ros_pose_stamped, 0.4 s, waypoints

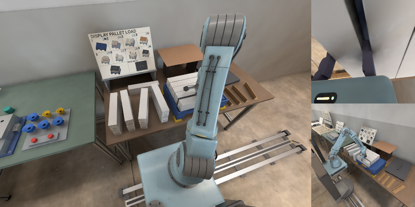R 426 -252 160, 3 0 -100, 100 0 3, 49. Base. Camera 11 163 771, 57 -17 -80, -29 -96 0
pose: {position: {x: 0.4263, y: -0.2515, z: 0.1604}, orientation: {x: 0.707, y: 0.707, z: 0.011, w: 0.014}}
gripper: {position: 0.0492}
base: {forward: 0.0000, left: 0.0000, turn_left: 0.000}

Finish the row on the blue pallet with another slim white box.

pose: {position: {x: 0.4276, y: -0.2514, z: 0.1604}, orientation: {x: 0.707, y: 0.707, z: 0.010, w: 0.014}}
gripper: {position: 0.0595}
base: {forward: 0.0000, left: -0.0002, turn_left: 0.000}
